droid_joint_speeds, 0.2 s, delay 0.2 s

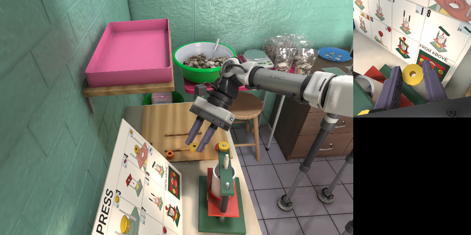R joints -51 110 95 121 122 88 -106, 790 22 197, 62 40 -67, 54 -84 -1, 28. Torso joints 608. Base. Camera 919 444 678, -15 -74 -65, -97 23 -5

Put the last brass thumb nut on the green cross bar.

[-0.70, -0.22, -0.33, 0.14, -0.08, -0.65, 1.08, 0.83, 0.005, 0.000, 0.000, 0.00]
